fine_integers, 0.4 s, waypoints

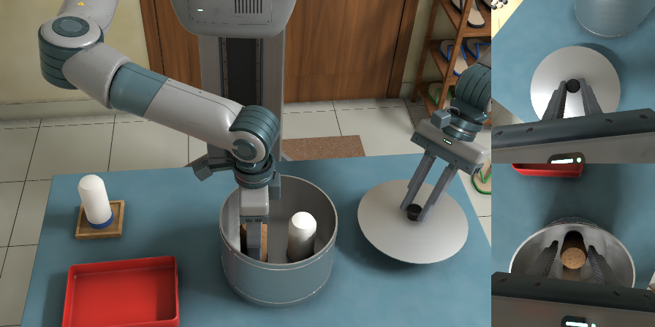R 622 101 81, 0 0 -100, -99 -10 0, 65. L 519 404 74, 38 -32 -87, -64 -77 0, 29. Base. Camera 1305 170 965, -70 -8 -71, -10 99 -2
62172,10101,8108,-23307,21055,10,6489,51918,40363,7355,27006,-9806,7204,2885,0,0,0

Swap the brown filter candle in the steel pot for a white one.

62189,10082,8017,-23328,21067,18,3927,51915,40377,7404,27004,-9803,7213,15,4,9,2
